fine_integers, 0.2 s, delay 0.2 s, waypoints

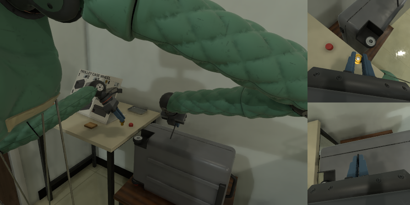R 611 -406 124, 64 -10 -77, -15 -99 0, 4. L 592 -110 102, 18 -60 -78, -96 -29 0, 18. Base. Camera -261 -534 559, 90 27 -35, 31 -95 7
61131,-40568,12395,28963,-2245,10562,442,59174,-10993,10239,21242,-15767,7424,1769,0,0,0

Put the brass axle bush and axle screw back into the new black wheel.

61129,-40594,12406,29041,-2308,10511,41,57731,-20033,9538,20232,-16708,7103,0,8,5,7
